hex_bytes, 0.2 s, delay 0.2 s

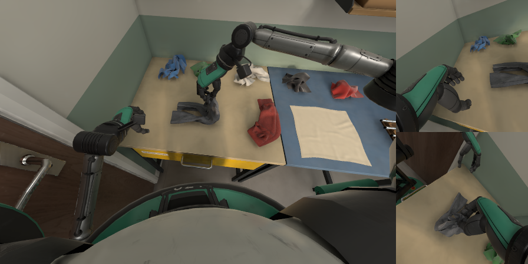R 52 389 356, 18 98 2, -98 18 -6, 0, tips 15 45 122, 21 59 126, 4 58 125, -13 52 122, -28 54 109. L -204 436 270, 25 93 28, 39 17 -90, 53, tips 15 -13 124, 21 -81 125, 4 -81 125, -13 -82 122, -27 -84 110. Base. Head -8 57. Camera 1321, 1 88 47, 100 -1 0

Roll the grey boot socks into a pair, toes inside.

7AB8C66CF700815851FFF8008008008008008008008008008008008008008008008317DA7E78828B076267080080D8008008008008008008008008008007FF7EE800800800800800800
